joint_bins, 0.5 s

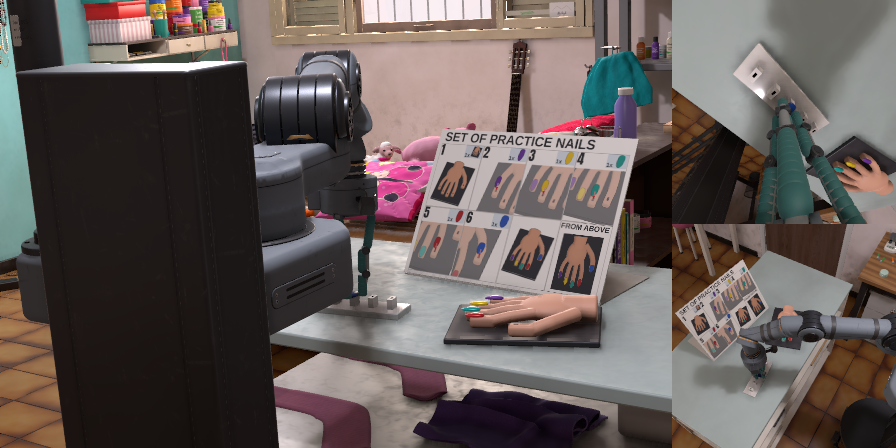R joints -9 -20 80 40 -19 75 -90, 641 266 43, -7 -1 -100, 99 12 -7, 21. Torso joints 851. Base. Camera -831 -757 577, 79 56 -23, 57 -82 -7

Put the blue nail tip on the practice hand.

163 97 97 169 134 115 158 34 129 128 128 128
